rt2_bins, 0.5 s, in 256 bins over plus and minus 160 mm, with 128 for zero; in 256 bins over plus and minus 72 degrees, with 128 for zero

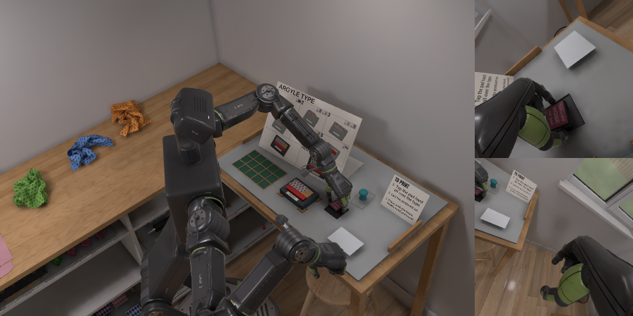R 339 -404 312, 0 0 -100, 97 25 0, 27, tips 15 18 124, 14 76 126, 7 43 74, -10 40 66, -21 39 59. L 514 44 38, -1 0 -100, -51 86 1, 34, tips 15 -13 124, 15 -80 125, 7 -43 74, -10 -41 65, -22 -40 58. Base. Camera 107 -1128 1438, 4 74 -67, 98 -15 -11

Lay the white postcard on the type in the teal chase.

0 161 185 88 128 127 135 103 128 115 128 128 142 128 128 128 128 128 128 128 128 128 128 108 169 179 128 128 143 165 128 128 128 128 128 128 128 128 128 128 128 128 128 128 128 128 128 128
